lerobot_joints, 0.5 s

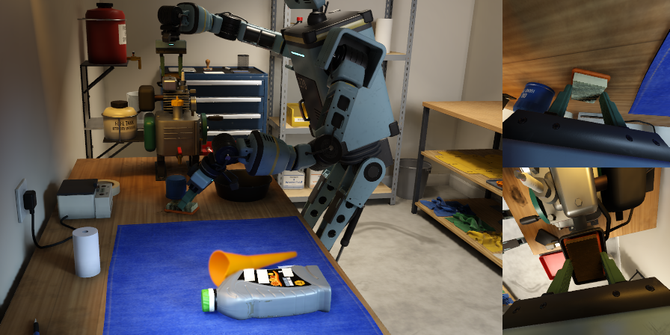R joints 126 14 -96 59 -75 96 -45, 600 -114 1123, 0 0 -100, 100 0 0, 51. L joints 41 32 -1 78 49 -71 146, 587 424 809, 52 -25 -82, 44 90 0, 51. Torso joints 461. Base. Camera 685 1890 1353, -19 -94 -29, -98 19 2
{"right_j1.pos": 126.2, "right_j2.pos": 14.4, "right_j3.pos": -96.4, "right_j4.pos": 58.8, "right_j5.pos": -75.3, "right_j6.pos": 96.4, "right_j7.pos": -45.4, "right_grip.pos": 47, "left_j1.pos": 41.4, "left_j2.pos": 32.1, "left_j3.pos": -0.6, "left_j4.pos": 77.6, "left_j5.pos": 49.2, "left_j6.pos": -71.1, "left_j7.pos": 146.4, "left_grip.pos": 47, "t1.pos": 460.7, "forward.pos": 0.0, "left.pos": 0.0, "turn_left.pos": 0.0}

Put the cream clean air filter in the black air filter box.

{"right_j1.pos": 128.9, "right_j2.pos": 15.0, "right_j3.pos": -95.1, "right_j4.pos": 58.7, "right_j5.pos": -74.1, "right_j6.pos": 99.5, "right_j7.pos": -45.5, "right_grip.pos": 46, "left_j1.pos": 42.1, "left_j2.pos": 33.1, "left_j3.pos": 0.3, "left_j4.pos": 83.3, "left_j5.pos": 48.9, "left_j6.pos": -75.2, "left_j7.pos": 150.2, "left_grip.pos": 45, "t1.pos": 460.8, "forward.pos": 0.0, "left.pos": -0.1, "turn_left.pos": 0.0}
